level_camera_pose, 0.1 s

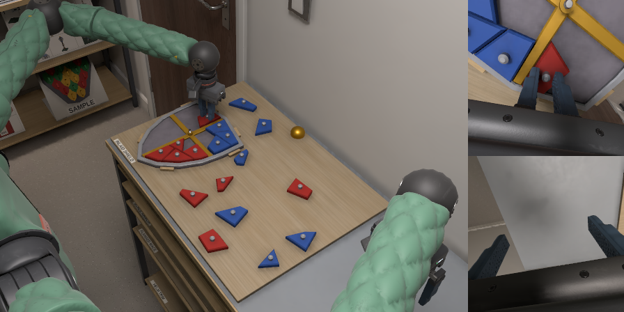R 286 812 522, 0 100 0, -59 0 81, 110. L -94 1037 1241, 0 100 0, -82 0 57, 20. Base. Camera 1084, -1 70 71, 100 1 0
R572703381500600500441500581110 L477759560500600500418500557020 B500500500

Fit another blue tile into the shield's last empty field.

L477755561500600500418500557020
